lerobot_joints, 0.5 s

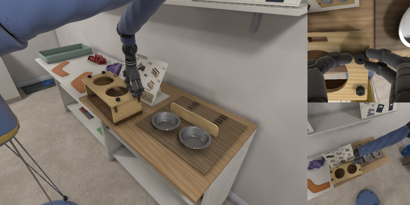R joints 111 33 -130 112 -57 6 -86, 708 -191 156, 1 0 -100, -34 -94 0, 27, tips 0 -25 159, 15 24 160, -15 24 160. Torso joints 784. Base. Camera 55 -794 685, 68 48 -56, 57 -82 0
{"j1.pos": 110.9, "j2.pos": 32.5, "j3.pos": -130.3, "j4.pos": 111.7, "j5.pos": -57.4, "j6.pos": 5.5, "j7.pos": -85.7, "grip.pos": 17, "thumb_x.pos": 0.0, "thumb_y.pos": -25.2, "thumb_z.pos": 158.7, "index_x.pos": 15.2, "index_y.pos": 24.1, "index_z.pos": 160.0, "middle_x.pos": -15.2, "middle_y.pos": 23.6, "middle_z.pos": 159.9, "t1.pos": 784.1, "forward.pos": 0.0, "left.pos": 0.0, "turn_left.pos": 0.0}

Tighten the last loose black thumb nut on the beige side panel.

{"j1.pos": 115.0, "j2.pos": 29.6, "j3.pos": -137.1, "j4.pos": 112.6, "j5.pos": -51.2, "j6.pos": 7.4, "j7.pos": -142.0, "grip.pos": 17, "thumb_x.pos": 0.0, "thumb_y.pos": -25.1, "thumb_z.pos": 158.7, "index_x.pos": 15.2, "index_y.pos": 23.9, "index_z.pos": 160.0, "middle_x.pos": -15.2, "middle_y.pos": 23.3, "middle_z.pos": 159.8, "t1.pos": 783.3, "forward.pos": 0.0, "left.pos": 0.0, "turn_left.pos": 0.0}
